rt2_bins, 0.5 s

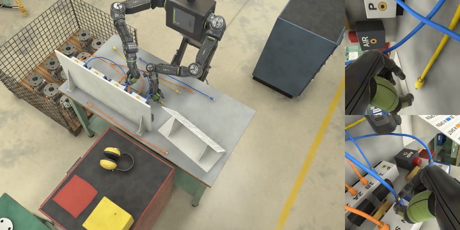R 627 -73 1031, 64 -27 -72, 0 94 -35, 2, tips 15 35 124, 16 60 125, 7 45 63, -10 43 56, -22 42 51. L 520 102 844, -4 74 -67, -100 -5 0, 17, tips 15 -25 124, 15 -70 126, 6 -44 74, -10 -40 65, -22 -39 59. Base. Camera 1390 687 2550, -42 -23 -88, -54 84 3

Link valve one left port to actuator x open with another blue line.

0 140 126 122 128 129 124 253 128 128 128 128 128 128 128 128 128 128 128 128 128 128 128 128 128 128 128 128 128 208 128 128 128 128 128 128 128 128 128 128 128 128 128 128 128 128 128 128
